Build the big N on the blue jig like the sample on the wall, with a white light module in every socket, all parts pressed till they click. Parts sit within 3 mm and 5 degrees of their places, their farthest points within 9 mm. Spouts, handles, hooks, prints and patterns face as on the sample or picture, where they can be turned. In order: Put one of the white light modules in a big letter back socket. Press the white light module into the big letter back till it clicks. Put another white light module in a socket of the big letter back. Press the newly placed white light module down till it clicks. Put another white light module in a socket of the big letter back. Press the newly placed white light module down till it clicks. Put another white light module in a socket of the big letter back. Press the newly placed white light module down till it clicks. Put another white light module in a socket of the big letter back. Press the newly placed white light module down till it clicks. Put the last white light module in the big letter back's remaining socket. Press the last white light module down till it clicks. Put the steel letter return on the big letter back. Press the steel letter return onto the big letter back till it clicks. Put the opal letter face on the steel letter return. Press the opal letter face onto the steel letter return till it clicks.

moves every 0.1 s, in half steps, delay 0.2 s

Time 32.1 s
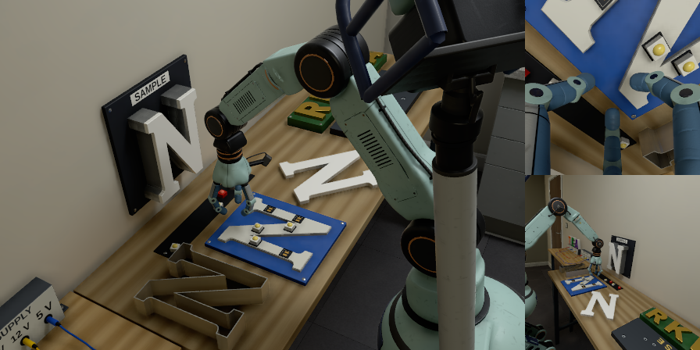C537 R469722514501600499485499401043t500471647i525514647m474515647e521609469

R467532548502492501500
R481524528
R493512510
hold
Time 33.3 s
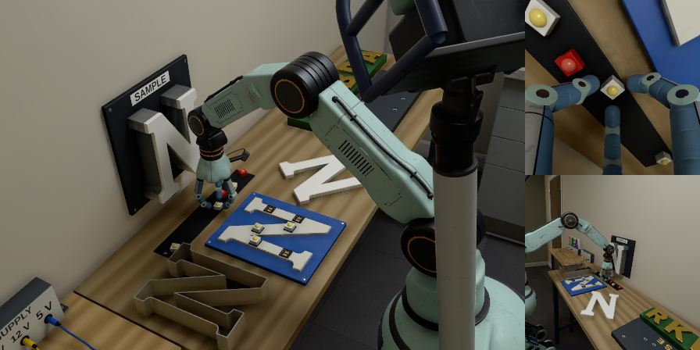C537 R457733530499600500495499400033t500477647i522513647m478512647e511625480

Rt500506500i496498500m505497500
Rt500501500i495498500m501500500
Rt500500499i495498500
Rt500502499i499500500m502498499
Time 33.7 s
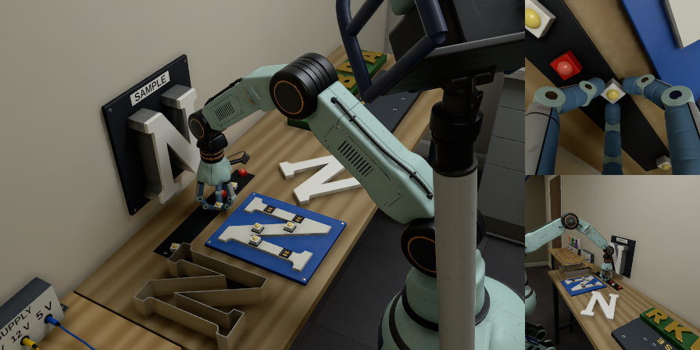C537 R457734530499600500495500400023t500482647i518510647m482510647e511626481

Rt500509497i495497497m509494496
Rt500513495i490494494m514491493
Ri489493494m514491493
hold
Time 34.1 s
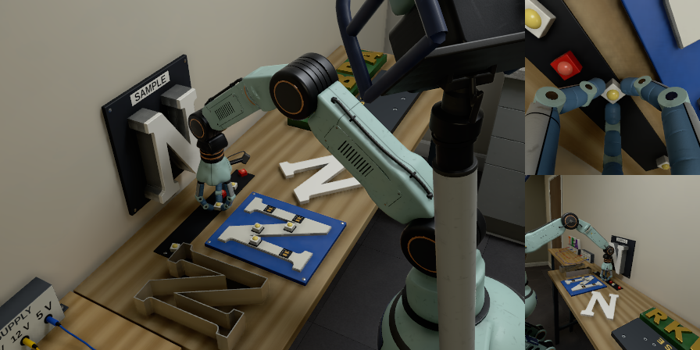C537 R457734530499600500495500400020t500484647i516509647m483510647e511626481

R500496500i489494494
R506482500
R516464496502502501500
R536446492502508501500
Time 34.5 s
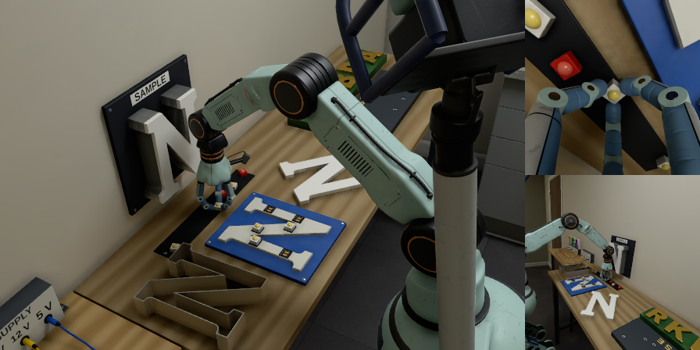C537 R457734530499600500495500400018t500485647i515508646m484510647e511626481

R558440486500512500500
R581458481500516500500i488494494m514491493
R597482477500520500500t500512495i486493493m515490492
R599496476498522499500t500510495i489495494m513491493
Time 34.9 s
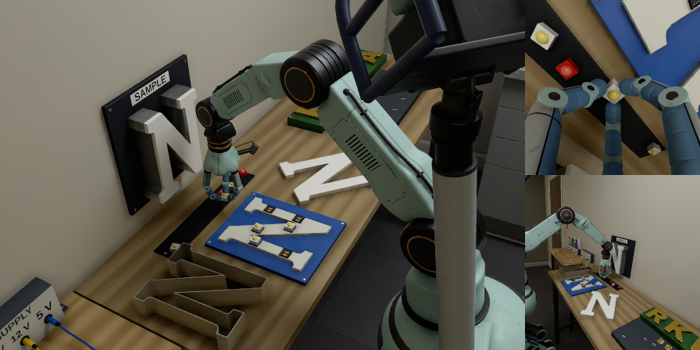C537 R465724529499600501490500400018t500485647i515508646m484510647e518616476

R595504476498520499500t500511495i487494493m515490492
R572512482500516500500t500512494i485493492m516489491
R545518490500510500500t500513493i484492491m518488489
R520514496t500511495i486493493m516489492
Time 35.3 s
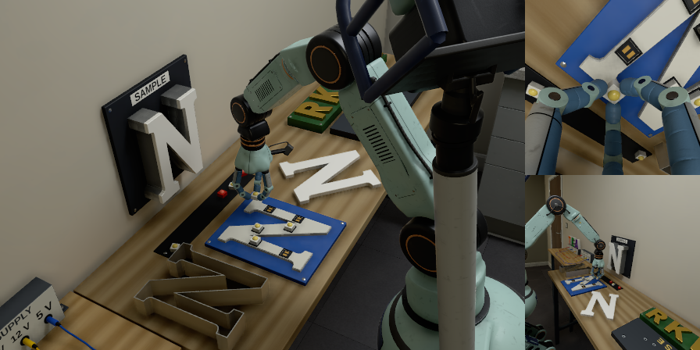C537 R485722523498600501475500403018t500485647i515508646m484510647e529605471

Rt500509496i489495495m513491493
hold
hold
R500512500500502500500i488495494
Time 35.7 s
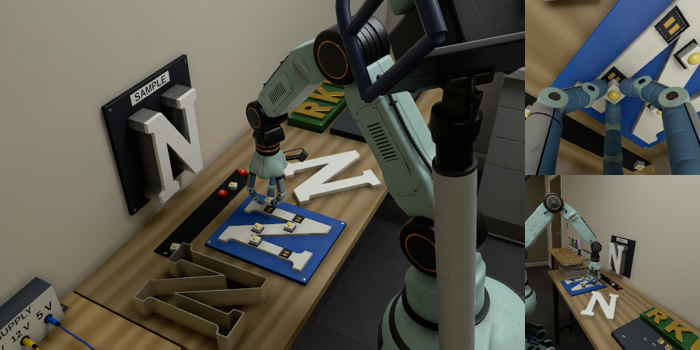C537 R491725522498600501471500404018t500485647i515509646m484510647e531604470

R500524500
R500526500500502500500
R500520500
R500514500
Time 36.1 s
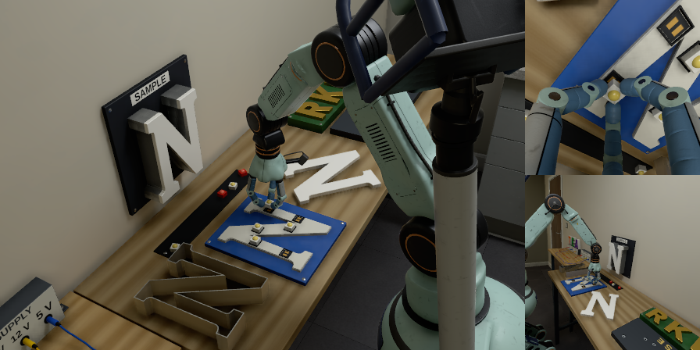C537 R491728522498600501470500405018t500485647i515509646m484510647e530605471

R500508500
R500504500
Rt500510495i487494493m515490491
Rt500512494i485493492m517489490
Rt500513493i483492491m518488489
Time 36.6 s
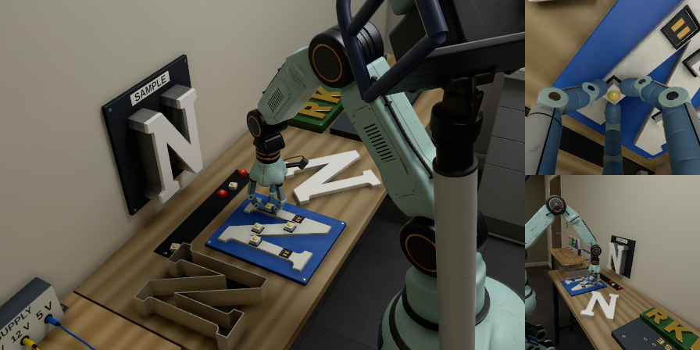C537 R491730522498600501470500405018t500485647i515509646m484510647e529606473

Rt500510496i487494494m514491493
Rt500503499i496498498m505497498
Rt500498500i501501500m499501500
Rt500497500i503502500m497501500
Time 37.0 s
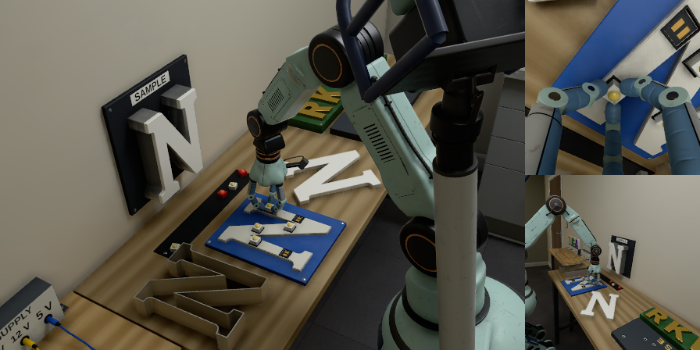C537 R491730522498600501470500405018t500486647i515509646m484510647e529606473

Rt500495500i504503500m496502500
Rt500485499i511507500m489505499
Rt500488500i509505501m492504500
Rt500492500i505503501m496502500
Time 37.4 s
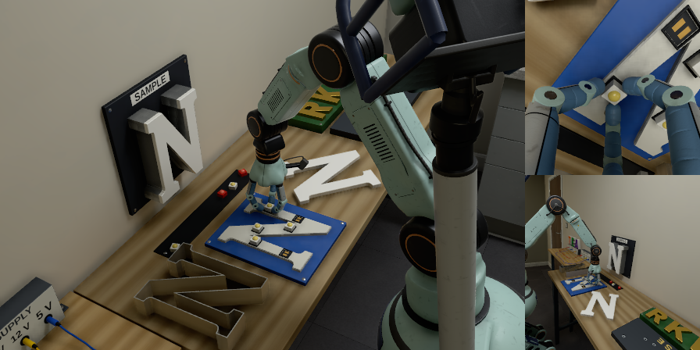C537 R491731522498600501470500405026t500481647i518511646m480512647e529606473

Ri501500500
hold
R500498500
R500488500
R499478498
R495476482499500496500
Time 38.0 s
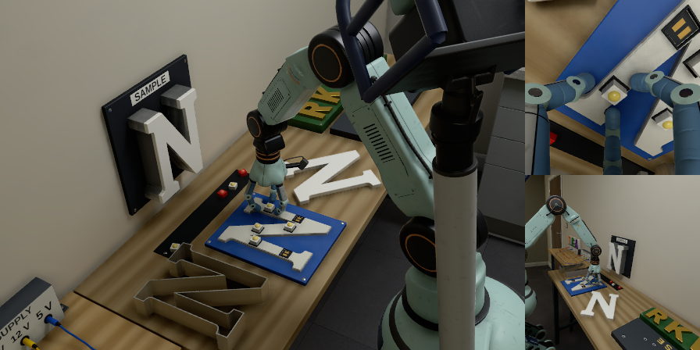C537 R491731522498600501470500405042t500471647i525514646m475515647e529606473

R489480467
R490490466499500498500
R493500475
R497512489
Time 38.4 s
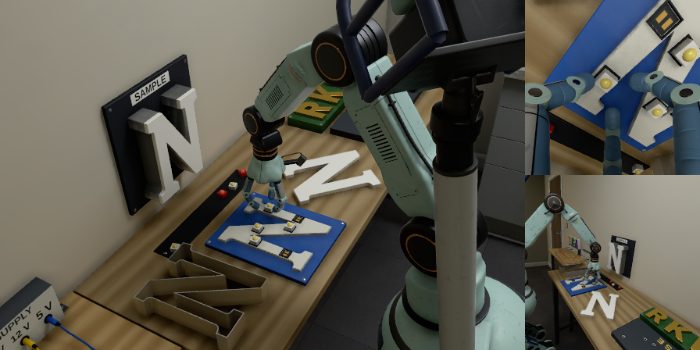C537 R490726518500600501470500405042t500471647i525514646m475515647e530604469

R499522498
R502530501
R502536501
R501534498t500501501
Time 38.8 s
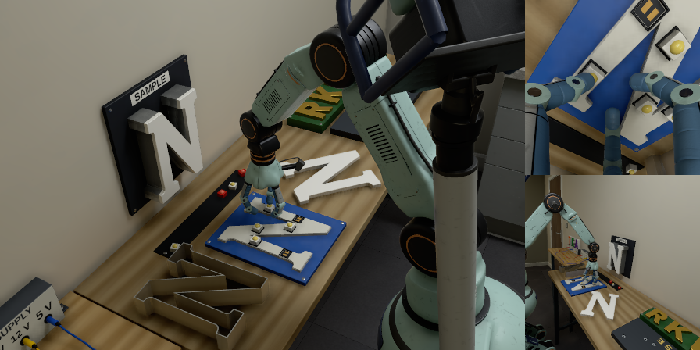C537 R489727515500600500470501405043t500470647i525514646m475515647e529604468

R500528494
R498504491t500498503
R497482491t500498504
R498480493
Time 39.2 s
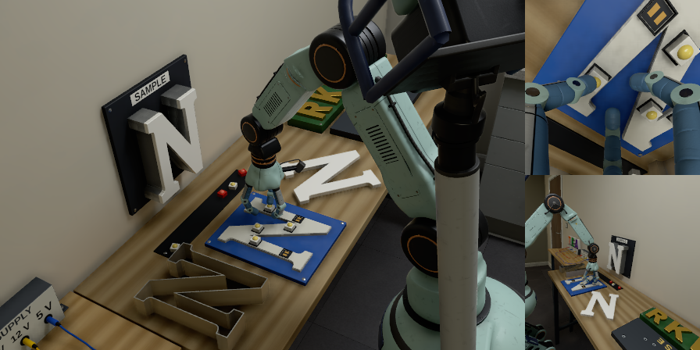C537 R490729516500600503470503405041t500473644i525514646m475515647e529604469

hold
R500498500t500500499
hold
R497498503t500500499
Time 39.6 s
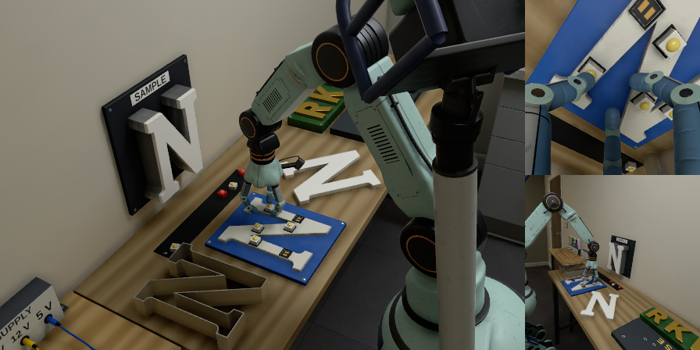C537 R489726515500600501470501405042t500471648i525514646m475515647e530603467

R492488514
R480480532
R464484558
R450492583
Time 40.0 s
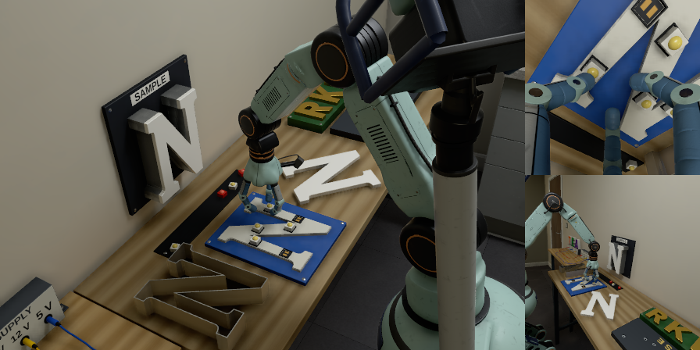C537 R488725516500600500470500405042t500471647i525514646m475515647e530603468

R443500593
R441504593
R443514591
R447524584
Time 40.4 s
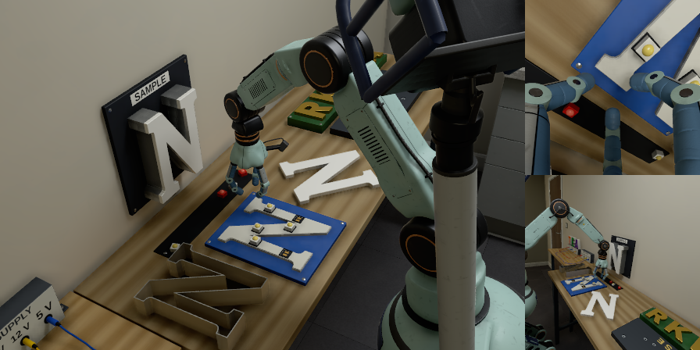C537 R479722532501600500470500405042t500471647i525514646m475515647e524611477

R460532563
R475532541
R488518519
hold
